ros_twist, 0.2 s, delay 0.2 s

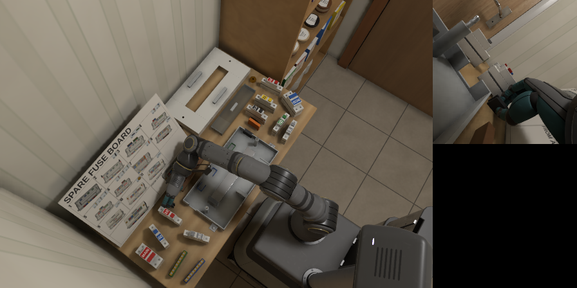R 495 248 19, 6 48 -87, -16 87 47, 8, tips 13 31 102, 19 52 104, 5 53 104. Base. Camera 221 409 1290, 19 -31 -93, -81 -58 3

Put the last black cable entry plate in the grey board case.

twist: {linear: {x: 0.000, y: 0.001, z: 0.068}, angular: {x: 0.00, y: 0.00, z: 0.00}}
gripper: {position: 0.000}
thumb: {thumb_x: 0.000, thumb_y: 0.009, thumb_z: 0.000}
index: {index_x: 0.000, index_y: 0.000, index_z: 0.000}
middle: {middle_x: 0.000, middle_y: -0.001, middle_z: 0.005}
cmd_vel: {linear: {x: 0.000, y: 0.000}, angular: {z: 0.00}}
